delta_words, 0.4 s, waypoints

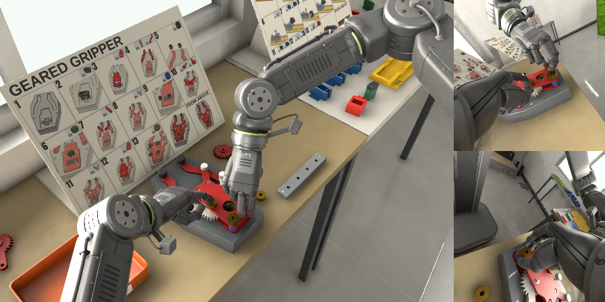R 49 624 464, 1 100 2, -21 2 -98, 23, tips 14 22 104, 20 57 105, 6 58 105, -9 35 48, -18 35 42. L -54 635 427, 32 94 9, -40 22 -89, 0, tips 27 -65 79, 24 -92 102, 4 -33 53, -8 -32 49, -19 -32 46. Base. Camera 701, 1 72 69, 100 -1 0

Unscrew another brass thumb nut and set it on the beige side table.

R up 2 tipnear 1 cw 47 tipleft 1t499500500i500500500m500500500r500500502l500500502 L down 3 tipnear 1t500500500i497507502m500500500r500500500l500500501 B500500500
